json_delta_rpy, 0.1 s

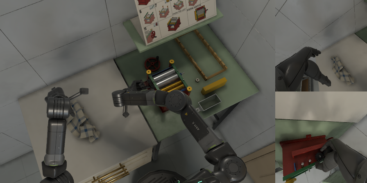R 554 -250 111, -31 -93 -19, 71 -9 -70, 28, tips 15 18 124, 15 77 125, 7 44 74, -10 41 66, -21 39 60. L 596 155 387, 0 0 -100, -100 0 0, 96, tips 15 12 123, 21 -106 124, 4 -106 125, -13 -107 122, -28 -104 102. Base. Camera 95 93 1329, 36 -21 -91, -56 -83 -3

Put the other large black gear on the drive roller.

{"right": {"position": {"x": 1.0, "y": 5.6, "z": 4.2}, "rotation": {"roll": 0.2, "pitch": -0.7, "yaw": 0.0}, "thumb": {"thumb_x": 0.3, "thumb_y": 1.6, "thumb_z": 0.0}, "index": {"index_x": 0.4, "index_y": -2.4, "index_z": 0.2}}}
